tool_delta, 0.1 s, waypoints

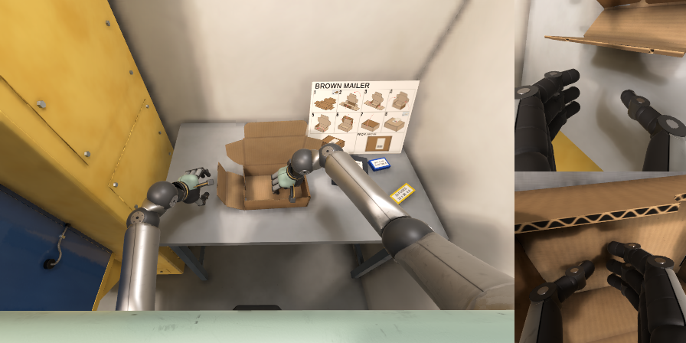R 98 770 480, -18 96 22, -98 -17 -8, 14, tips 0 -16 144, 23 18 147, 0 15 147, -23 15 147. L -193 710 447, 24 75 61, 21 57 -79, 50, tips 0 35 145, 23 -33 146, 0 -33 147, -23 -33 147. Base. Head 0 54. Camera 1643, 0 81 58, 100 0 0

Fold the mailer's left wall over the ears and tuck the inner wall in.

R506494514504499500502t500498501i500499502m500500500r500500500 L497510514499502488501t500500500i500501500m500500500r500500500 B500500500 E495501
